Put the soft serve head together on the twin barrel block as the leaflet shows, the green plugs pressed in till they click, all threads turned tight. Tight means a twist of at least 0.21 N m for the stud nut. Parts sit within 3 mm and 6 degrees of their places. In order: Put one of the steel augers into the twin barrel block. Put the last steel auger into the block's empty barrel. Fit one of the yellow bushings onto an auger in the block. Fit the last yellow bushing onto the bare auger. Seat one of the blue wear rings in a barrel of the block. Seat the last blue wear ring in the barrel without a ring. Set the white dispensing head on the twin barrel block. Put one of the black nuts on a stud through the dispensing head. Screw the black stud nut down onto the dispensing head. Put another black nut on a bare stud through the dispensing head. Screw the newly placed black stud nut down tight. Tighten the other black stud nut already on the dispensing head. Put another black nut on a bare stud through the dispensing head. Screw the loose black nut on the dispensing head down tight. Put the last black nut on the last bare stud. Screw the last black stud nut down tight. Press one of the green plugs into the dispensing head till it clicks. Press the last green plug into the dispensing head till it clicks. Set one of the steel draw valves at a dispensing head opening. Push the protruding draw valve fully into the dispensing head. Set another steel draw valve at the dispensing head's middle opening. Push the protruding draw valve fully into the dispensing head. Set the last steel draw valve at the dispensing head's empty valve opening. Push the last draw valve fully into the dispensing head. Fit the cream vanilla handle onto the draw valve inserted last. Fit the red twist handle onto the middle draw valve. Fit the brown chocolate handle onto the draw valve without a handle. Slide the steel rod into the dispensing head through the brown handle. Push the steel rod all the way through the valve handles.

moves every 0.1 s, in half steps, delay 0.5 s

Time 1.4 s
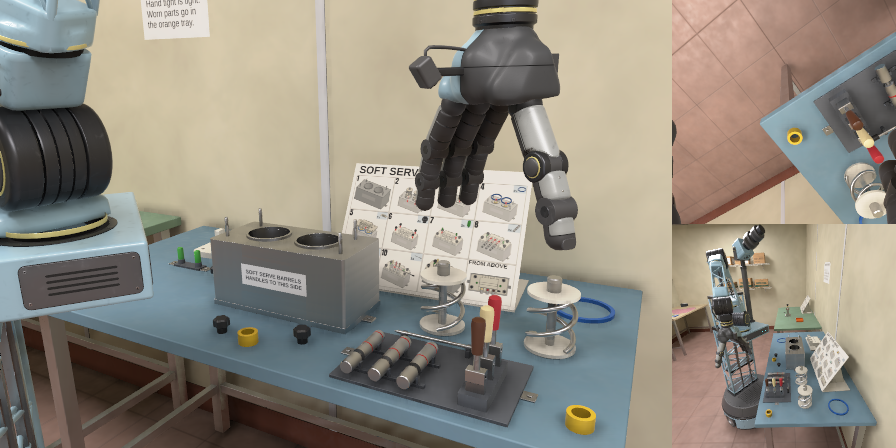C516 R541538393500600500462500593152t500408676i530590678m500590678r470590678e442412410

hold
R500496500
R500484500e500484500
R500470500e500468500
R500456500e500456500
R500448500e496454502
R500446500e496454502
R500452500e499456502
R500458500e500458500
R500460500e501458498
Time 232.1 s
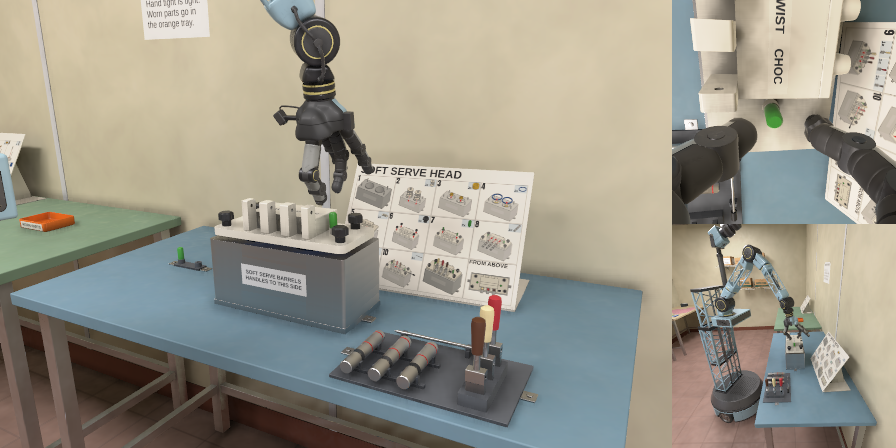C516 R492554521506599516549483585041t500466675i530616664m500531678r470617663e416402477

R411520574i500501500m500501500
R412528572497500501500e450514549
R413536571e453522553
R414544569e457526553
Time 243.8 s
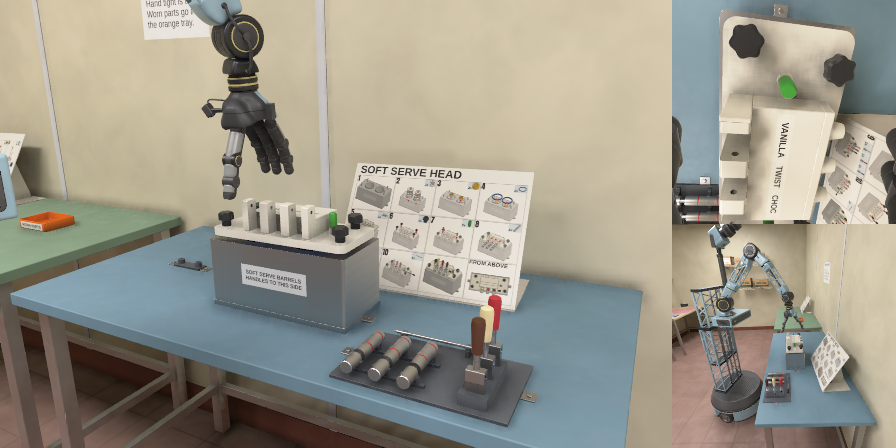C516 R456554538504599510543490590152t500409677i530591678m500590678r470591678e395397486

R530492453496474502500t500509500i500490500m500490500r500490500
R530494453494474501500t500507500i500490500m500490500r500490500
R533496452496474500500t500506500i500490500m500489500r500490500
R531496454496474500500t500506500i500489500m500489500r500489500
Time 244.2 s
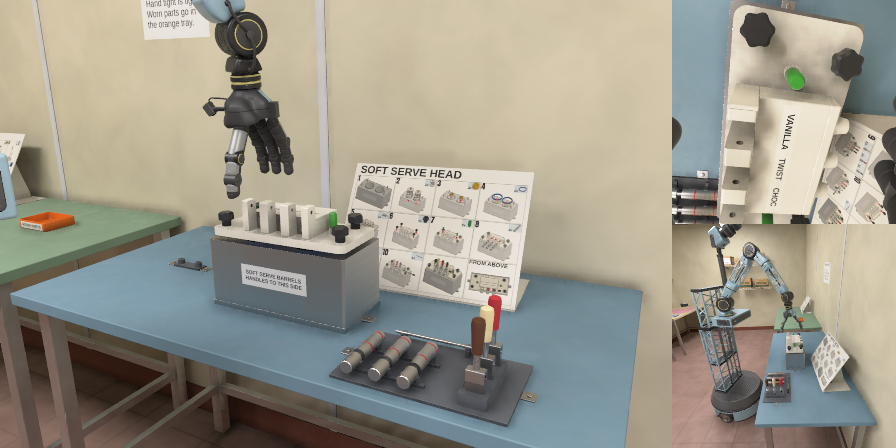C516 R459553534502600509534491594145t500414676i530583678m500582678r470583678e398396482

R531498451496474500500t500507500i500489500m500489500r500489500
R531498451494474501500t500508499i500489500m500489500r500489500
R530498453494474501500t500509499i500489500m500489500r500489500
R530498453496474500500t500509500i500489500m500489500r500489500
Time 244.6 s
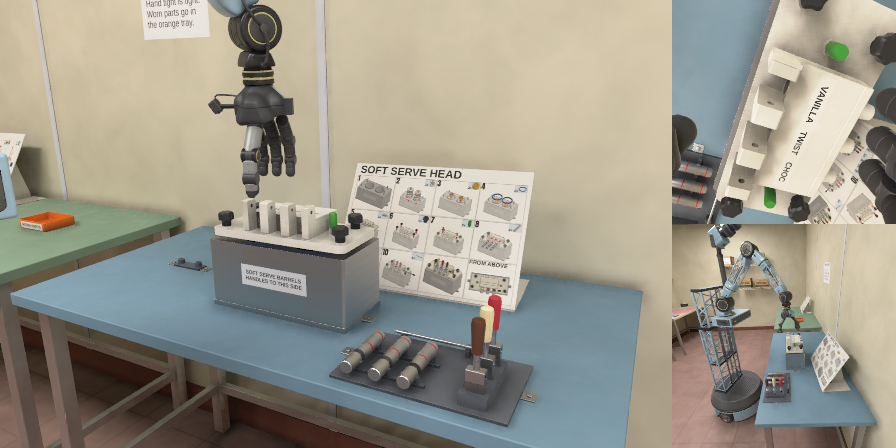C516 R465551524500600506516494599122t500425676i530570678m500570678r470570678e403395477

R530498453496474500500t500510500i500489500m500489500r500489500
R531498451494474499500t500510500i500489500m500489500r500489500
R530500453494474499500t500511500i500488500m500489500r500488500
R530500453497474498500t500510500i500488500m500488500r500488500
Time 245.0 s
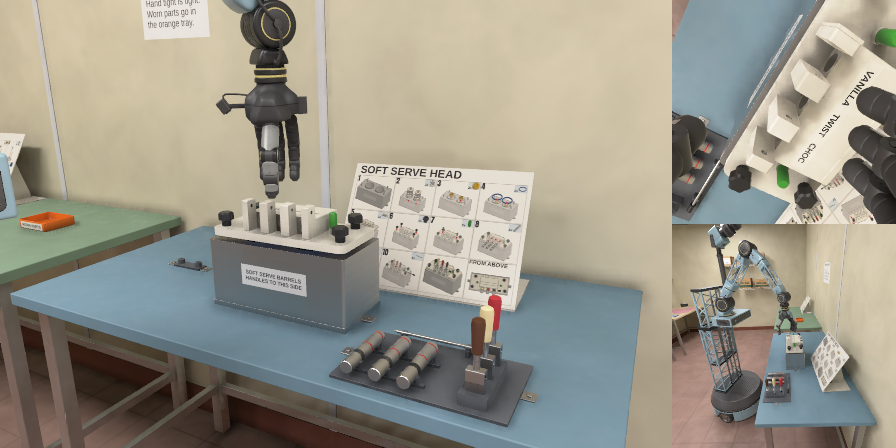C516 R472551514499600503496497600100t500433676i530556678m500556678r470556678e408394472

R531498451497474498500t500510500i500488500m500488500r500488500
R530498453497474498500t500511500i500489500m500488500r500489500e510500485
R530498453495474497500t500512500i500495500m500495500r500495500e510500488
R528498452495474497500t500512500i500495500m500495500r500494500e512500484
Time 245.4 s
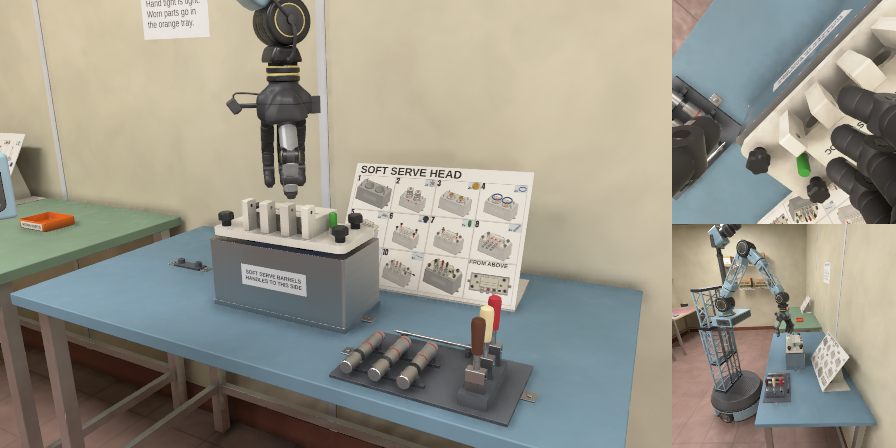C516 R478551504499600499477500597075t500444676i530543678m500542678r470543678e412394468

R529500450495474497500t500512500
R530502453497474498500t500512500i500497500r500497500
R527510458497476498500t500504499i500497499m500497499r500497499
R526522459497478498500t500510497i500494498m500494498r500494498
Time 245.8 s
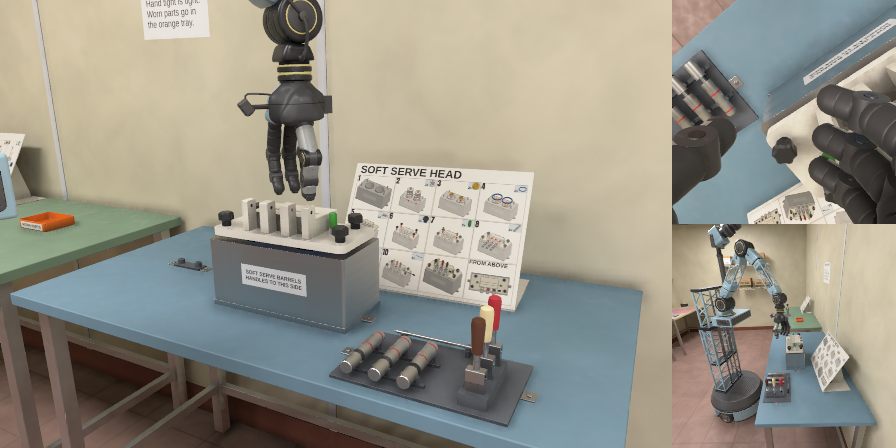C516 R484551494501600497459503591049t500456676i530529678m500528678r470529678e415394464

R521536466497482498500t500503500i500500501m500500501r500501500
R516546475497486498500t500504499i500499500m500499500r500499500
R513550480499488497500t500500501i500503501m500503501r500503501
R511552479499490497500
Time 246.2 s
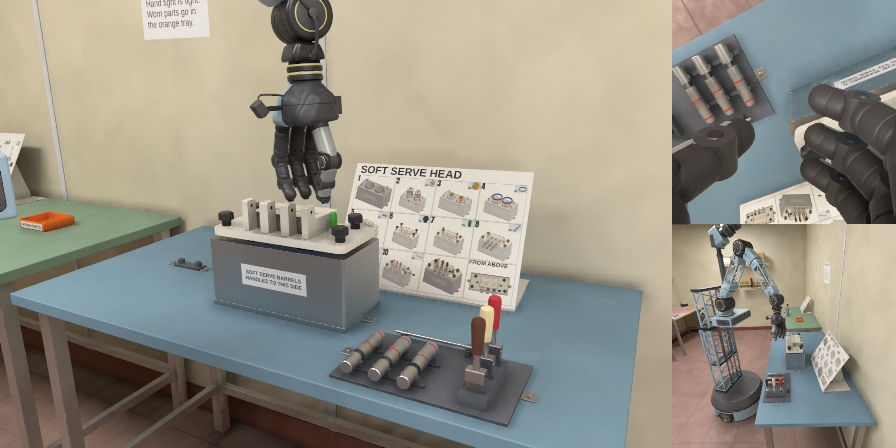C516 R490551484503600495443506582032t500469676i530525678m500525678r470525678e419394459

R514550478499490497500
R512552481498490499500
R511550483499490497500
R510552480499490497500
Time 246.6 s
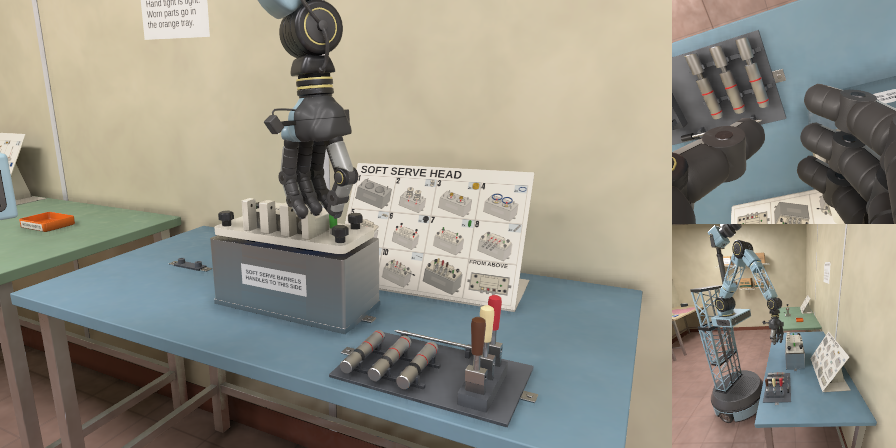C516 R494559478505600493433509574025t500474675i530523678m500523678r470523678e426398459

R511550479499488497500
R513552480498488499500
R512552481499490497500
R512552481499490497500
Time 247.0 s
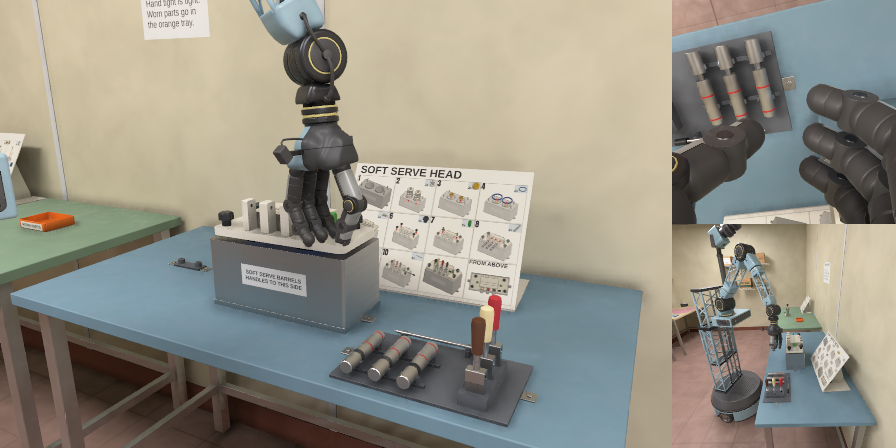C516 R497569474506600493428510569028t500473676i530524678m500524678r470524678e433404460

R510550480499490497500
R512552481499490497500e533536504
R512552481499490497500e533538504
R510552480498488499500e532538501
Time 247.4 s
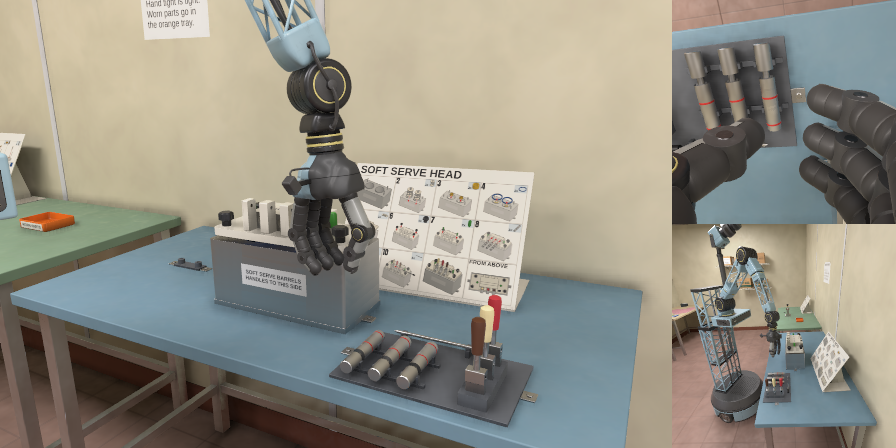C516 R500580469508599493423511562028t500473676i530525678m500524678r470524678e441411460

R510548480500490500500e532536499
R509542482501492498500e527532498
R506526490499494497500e517520499
Re506508499
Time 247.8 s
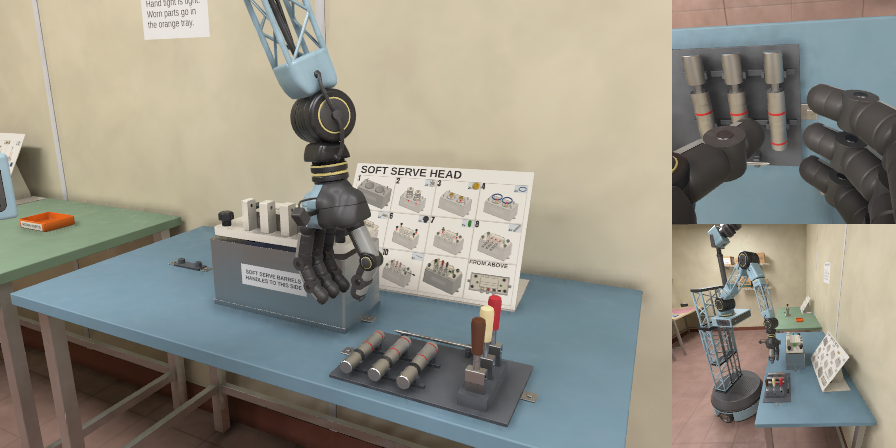C516 R502591466510599493419513557028t500473676i530525678m500524678r470524678e448419461

hold
hold
R504524500
R506548501500498500500
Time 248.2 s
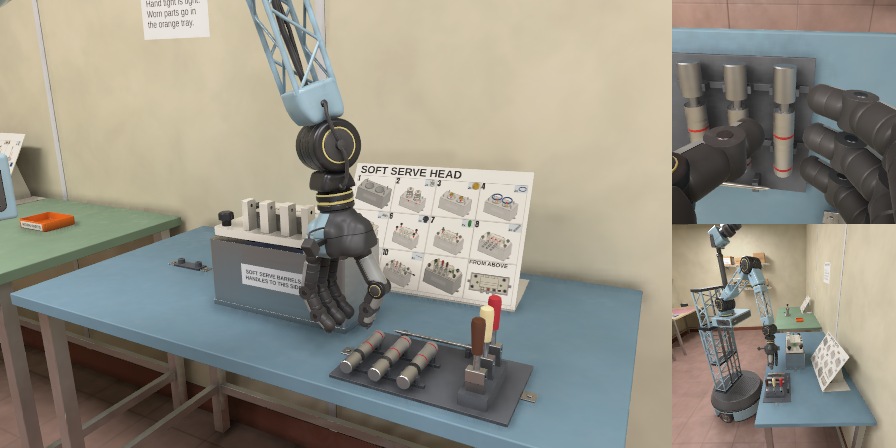C516 R504601462511599493415513551028t500473676i530525678m500524678r470524678e454425460

R505556503
R502546501
R500540500
R500538500
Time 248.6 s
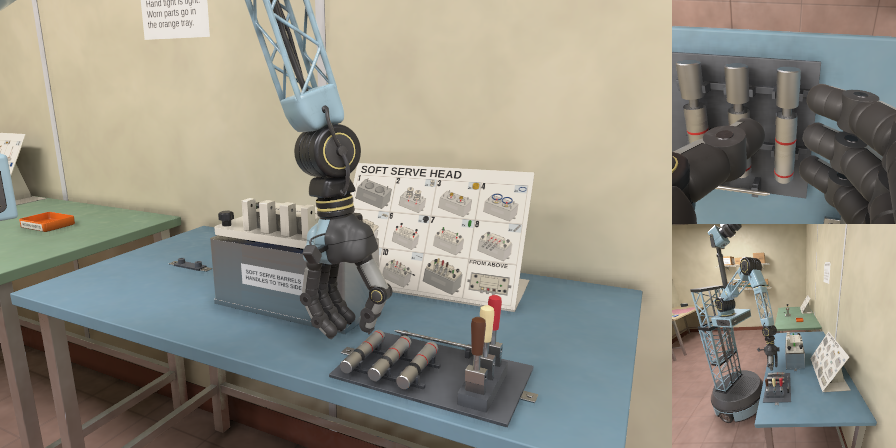C516 R504601462512599493415514550028t500473676i530525678m500524678r470524678e455426460

R500524500
hold
hold
hold
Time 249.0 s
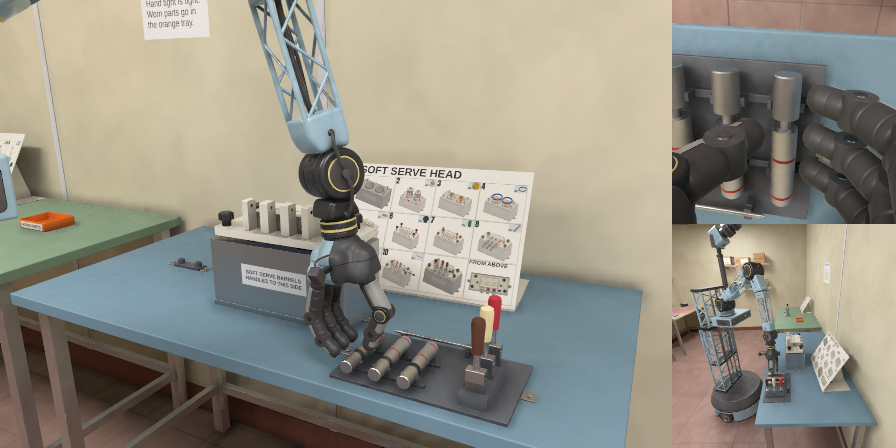C516 R505612462512599493414514550028t500473676i530525678m500524678r470524678e460435463

Rt500501500i500498500m500498500r500498500
Rt500505500i500495500m500495500r500495500
Ri500495500m500495500
Rt500505500i500495500m500495500r500495500
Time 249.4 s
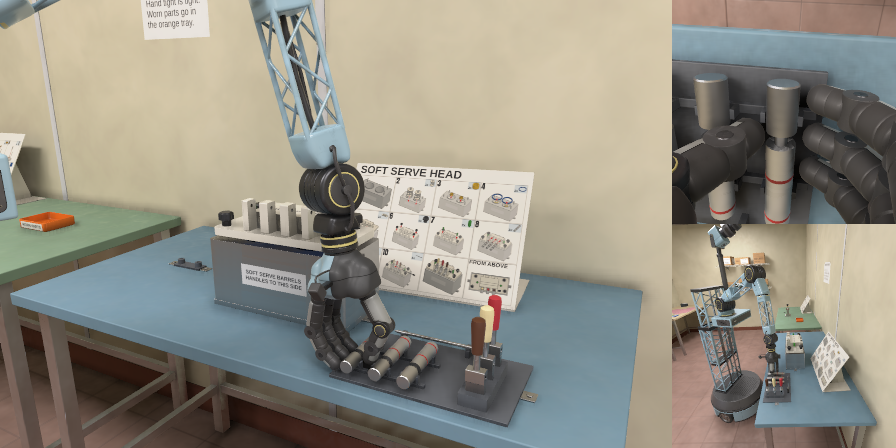C516 R505616462512599493414514550028t500473676i530525678m500524678r470524678e461438463

Rt500499500i500495500m500495500r500495500
Rt500501500i500498500m500499500r500499500
Rt500511496i500495498m500496498r500496498
Rt500522491i500491496m500491496r500491496
Rt500528487i500487495m500487495r500487495
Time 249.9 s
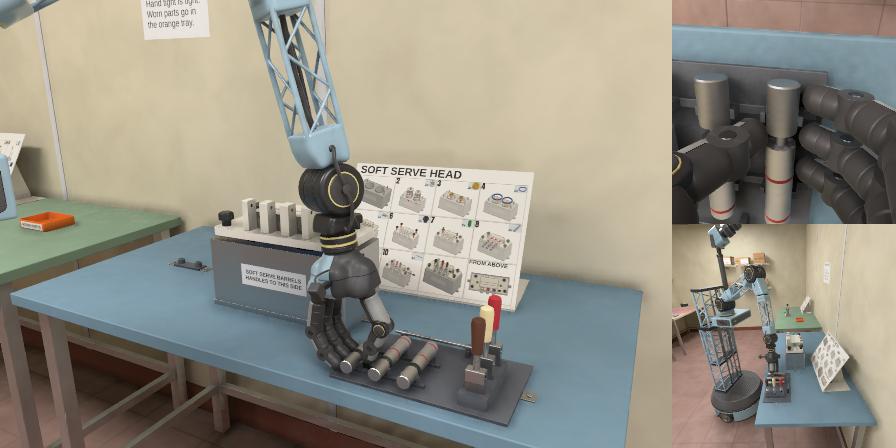C516 R506616462512599493414514550020t500477676i530520678m500520678r470520678e461437463

Rt500524489m500489496
Rt500519493i500490497m500491497r500490497
hold
Rm500492497
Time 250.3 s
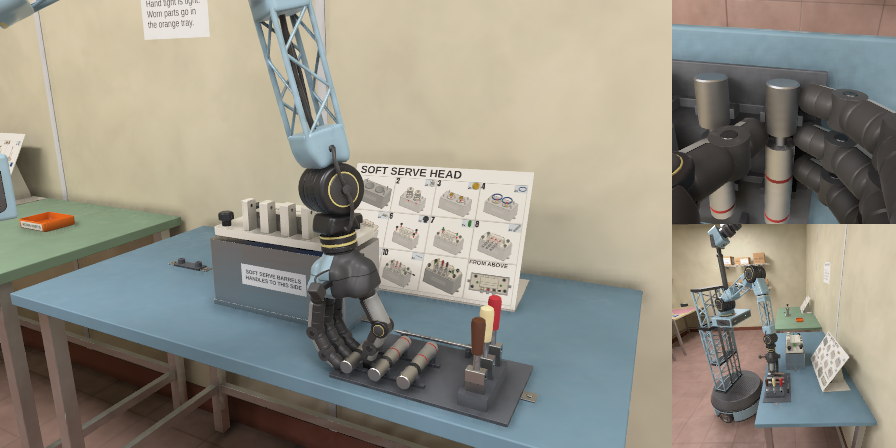C516 R505616462512599493414514550015t500478676i530518678m500517678r470518678e461438463

R498496499t500518492i500491496
R498478499
R497456501
R495440504t500521491i500489496m500490496r500489495
R486434508502500501500t500517493i500491497m500492497r500491496
R475422513t500519492i500489497m500491497r500489496e454432495
R463410517t500522490i500488496m500489496r500488496
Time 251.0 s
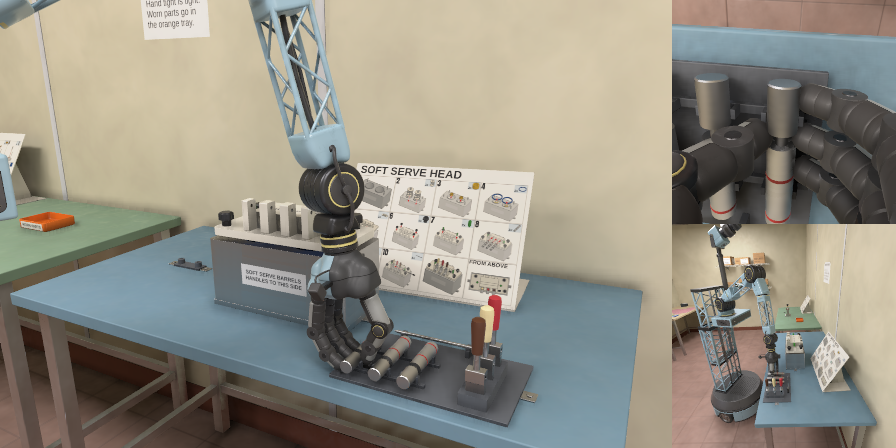C516 R506616462512599493414514550014t500479676i530517678m500516677r470518678e461437463

R456402524t500525488i500486495m500488495r500486495
R452404527501500503500
R444412529t500524489
R434424534501500503500
